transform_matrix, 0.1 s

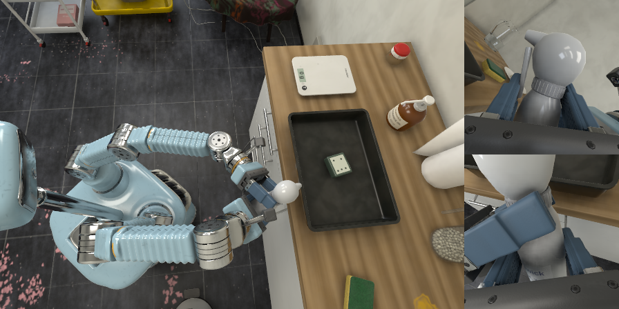R 323 -448 1012, 67 -17 -72, -31 -95 -6, 56. L 349 -467 1057, -15 -96 25, -67 29 69, 55. Camera 186 -409 1672, 28 16 -95, 64 -77 6
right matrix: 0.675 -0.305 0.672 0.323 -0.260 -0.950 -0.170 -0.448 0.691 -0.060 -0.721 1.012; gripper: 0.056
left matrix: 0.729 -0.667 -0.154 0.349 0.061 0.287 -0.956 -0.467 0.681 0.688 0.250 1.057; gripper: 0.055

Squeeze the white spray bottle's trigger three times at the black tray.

right matrix: 0.674 -0.304 0.673 0.321 -0.258 -0.951 -0.171 -0.448 0.692 -0.059 -0.719 1.013; gripper: 0.032
left matrix: 0.728 -0.669 -0.149 0.352 0.062 0.280 -0.958 -0.467 0.683 0.688 0.245 1.056; gripper: 0.044
